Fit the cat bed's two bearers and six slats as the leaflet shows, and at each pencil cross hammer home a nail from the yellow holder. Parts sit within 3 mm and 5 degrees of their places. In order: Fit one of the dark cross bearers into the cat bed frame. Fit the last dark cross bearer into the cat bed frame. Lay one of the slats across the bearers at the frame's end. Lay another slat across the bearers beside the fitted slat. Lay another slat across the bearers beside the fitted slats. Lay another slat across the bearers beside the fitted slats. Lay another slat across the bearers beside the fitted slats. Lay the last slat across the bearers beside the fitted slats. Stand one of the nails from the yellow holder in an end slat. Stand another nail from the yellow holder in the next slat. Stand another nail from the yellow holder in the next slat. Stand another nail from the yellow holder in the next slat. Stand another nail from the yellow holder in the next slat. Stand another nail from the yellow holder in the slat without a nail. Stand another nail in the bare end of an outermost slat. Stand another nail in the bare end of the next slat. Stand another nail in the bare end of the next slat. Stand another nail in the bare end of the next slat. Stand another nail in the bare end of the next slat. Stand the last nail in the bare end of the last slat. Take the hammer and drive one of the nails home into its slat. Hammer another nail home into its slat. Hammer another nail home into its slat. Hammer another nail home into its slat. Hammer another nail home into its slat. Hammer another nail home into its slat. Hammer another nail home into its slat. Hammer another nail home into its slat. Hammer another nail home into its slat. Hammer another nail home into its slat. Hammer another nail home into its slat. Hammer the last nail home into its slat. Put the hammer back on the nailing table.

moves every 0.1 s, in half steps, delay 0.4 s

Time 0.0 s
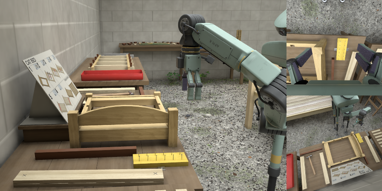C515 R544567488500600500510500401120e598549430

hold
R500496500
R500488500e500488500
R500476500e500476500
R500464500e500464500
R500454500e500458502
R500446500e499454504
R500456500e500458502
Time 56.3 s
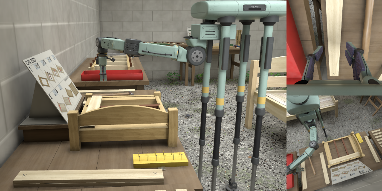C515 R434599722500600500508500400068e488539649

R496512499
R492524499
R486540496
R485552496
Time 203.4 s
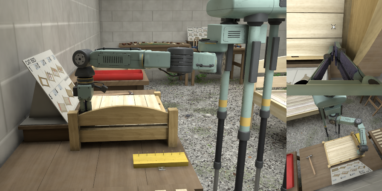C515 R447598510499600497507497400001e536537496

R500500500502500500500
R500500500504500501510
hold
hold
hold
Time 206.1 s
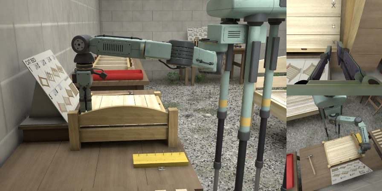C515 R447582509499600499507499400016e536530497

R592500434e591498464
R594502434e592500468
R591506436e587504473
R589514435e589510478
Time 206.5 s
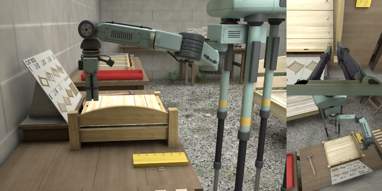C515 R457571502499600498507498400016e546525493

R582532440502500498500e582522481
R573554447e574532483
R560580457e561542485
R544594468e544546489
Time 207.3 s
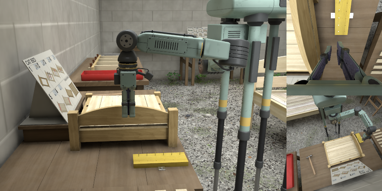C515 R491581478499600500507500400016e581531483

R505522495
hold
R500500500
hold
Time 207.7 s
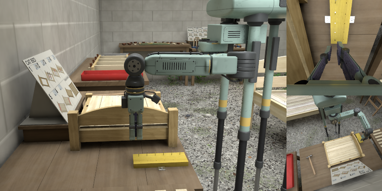C515 R496600475500600500507500400016e587540482

R500502500
R500510500
R500522500
R500536500
R500542502
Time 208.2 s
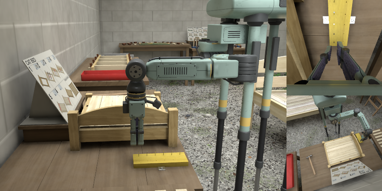C515 R497603474500600500507500400016e587542482

R500540502
R500532500e496508499
R500526500e498506500
R500520500
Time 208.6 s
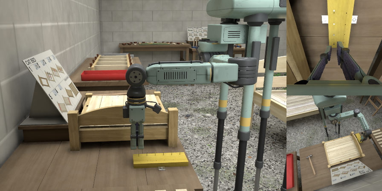C515 R497608474500600500507500400016e587544481

R500512500
hold
hold
R500500500500500500484
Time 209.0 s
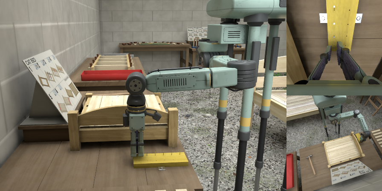C515 R497615474500600500507500400016e587547481

hold
hold
hold
hold
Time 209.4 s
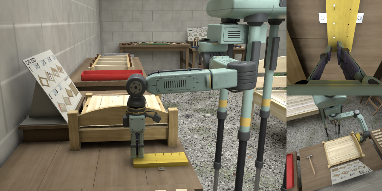C515 R497615474500600500507500400016e587548481

hold
hold
hold
hold
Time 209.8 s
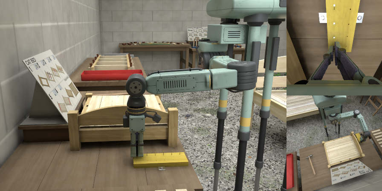C515 R497616474500600500507500400002e587548481

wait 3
R500488500
R500472500
R502456502
R501444504
R501426508e497456504
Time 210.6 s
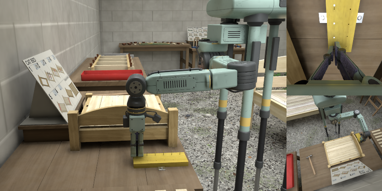C515 R497616474500600500507500400002e587548481

R500408512
R500394514
R502394514e497450508
R501390518e494440511
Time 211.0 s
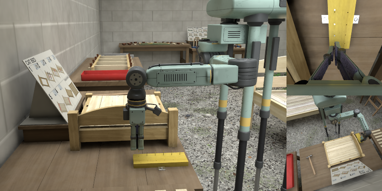C515 R497607474500600500507500400002e588545481

R503398529
R505416556500500498500
R507442580499500496500e496460512
R508470601e496468510
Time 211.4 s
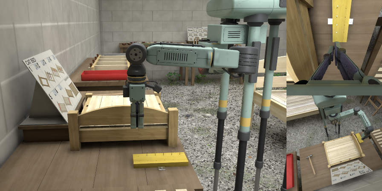C515 R497587477499600500507500400002e588534483

R509490607498500498500e495476507
R511502609498498498500e489482506
R510504613e483480507
R510504613500500498500e476480508
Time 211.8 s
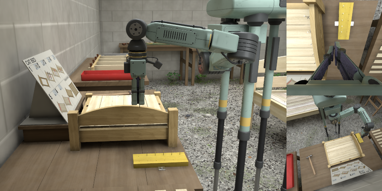C515 R498569488500600499507499400002e587524485

R511506611501500496500e468480507
R511510611e464480508
R510512613e451500502
R511514611e441518499
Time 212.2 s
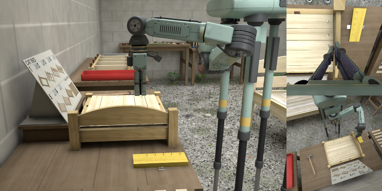C515 R500568510502600497508497400002e585519487

R511518611e437510504
R511518611e433494514
R510516613e417508515
R511516611e412510520
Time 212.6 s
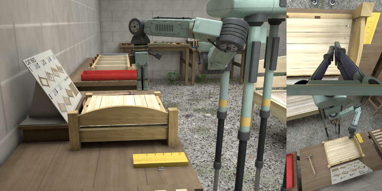C515 R502569533503600496508496400002e577515489

R509518609e405516527
R511518609e399516537
R511518609
R511516609e402504555
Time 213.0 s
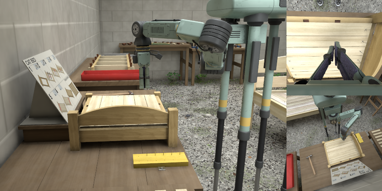C515 R504573556503600496508496400002e562516491

R511516609e398514567
R509516609
R509516609e408512583
R510514605e413520587
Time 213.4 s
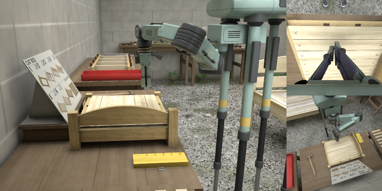C515 R506576578504600496508496400002e542518498

R509516597e428516586
R506512574
R504506549
R502502523
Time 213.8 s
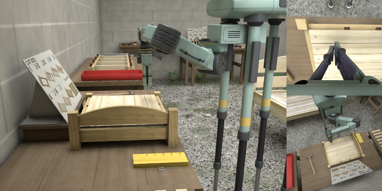C515 R508579601504600496508496400002e522519514

hold
R500500500
hold
hold
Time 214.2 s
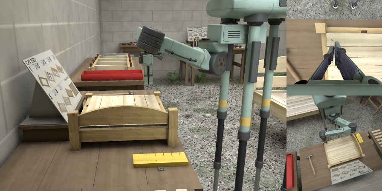C515 R510582617504600496508496400002e510521528

hold
R500516500
R502534500
R502548500
R502550500
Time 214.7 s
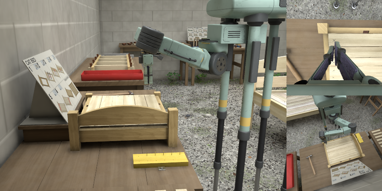C515 R510582618503600497508497400002e510521529

R502542500
R502532500
R500522500
R500518498e500500500
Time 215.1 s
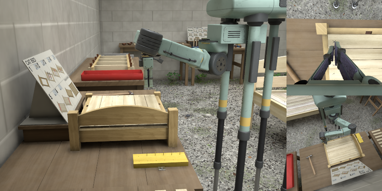C515 R510588618504600497508496400002e509523529

R500512498
R501512496
R501514494
R501516494
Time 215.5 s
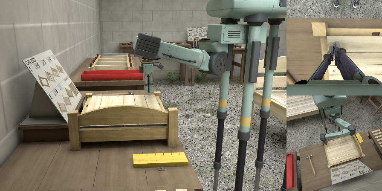C515 R510595618504600497508497400002e507527529

hold
hold
R501518494
R501520494
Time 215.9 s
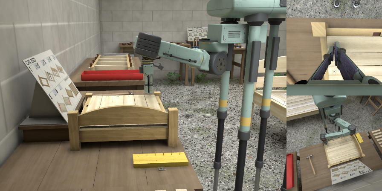C515 R510595618503600498508498400002e508526529

R499522494
R499524494
hold
hold
R501522494
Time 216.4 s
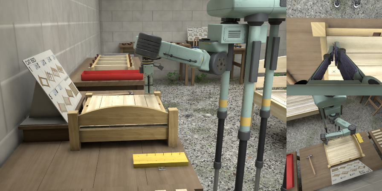C515 R510595617503600498508498400002e508527528

hold
hold
R501524494
R501526492
